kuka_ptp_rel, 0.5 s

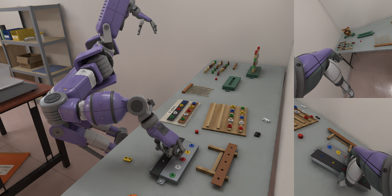R joints 143 124 -106 116 61 -61 40, 332 -575 15, 3 4 -100, 77 -64 0, 20, tips 17 23 107, 17 70 108, 6 45 64, -10 43 56. L joints 52 101 31 118 103 -94 33, 391 349 309, 0 0 -100, -100 0 0, 96, tips 15 12 123, 21 -106 124, 4 -106 125, -13 -107 122. Torso joints 265. Camera 202 -1178 541, 9 90 -43, 99 -13 -6

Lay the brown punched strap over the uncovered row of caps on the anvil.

R: PTP_REL {A1 -0.68, A2 -0.57, A3 3.09, A4 0.27, A5 1.53, A6 -2.51, A7 -0.56}
R: GRIP(21.6)
R: SET_thumb({thumb_x -1.0, thumb_y -3.1, thumb_z 0.0})
R: SET_index({index_x -1.0, index_y 2.9, index_z 0.0})
R: SET_middle({middle_x 0.0, middle_y -0.1, middle_z 7.2})
R: SET_ring({ring_x 0.1, ring_y -0.8, ring_z 6.6})
